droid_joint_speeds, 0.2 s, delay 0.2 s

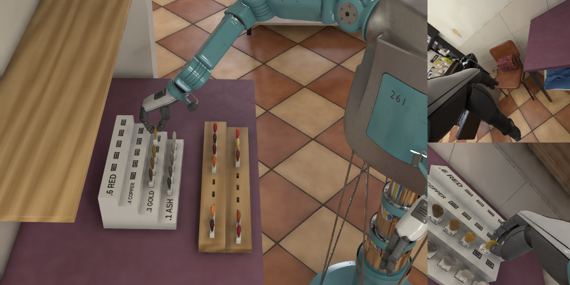R joints 11 78 -36 89 31 -46 79, 413 -608 146, 6 -6 -100, 70 -71 8, 5, tips 15 37 124, 25 56 125, 7 56 125. L joints 27 33 -36 140 19 -109 51, 373 169 269, 0 0 -100, -100 0 0, 96, tips 15 12 123, 21 -106 124, 4 -106 125. Torso joints 480. Base. Camera 1169 433 1247, -51 -54 -67, -72 69 0

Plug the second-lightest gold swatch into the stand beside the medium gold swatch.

[0.08, -0.18, 0.00, -0.16, 0.01, -0.13, -0.03, 1.00, 0.000, 0.000, 0.000, 0.000, 0.000, 0.000, 0.000, 0.000, 0.000, -0.01, 0.01, 0.00, 0.02, 0.00, 0.00, 0.00, 0.00, 0.000, 0.000, 0.000, 0.000, 0.000, 0.000, 0.000, 0.000, 0.000, 0.000, 0.000, 0.000, 0.00]
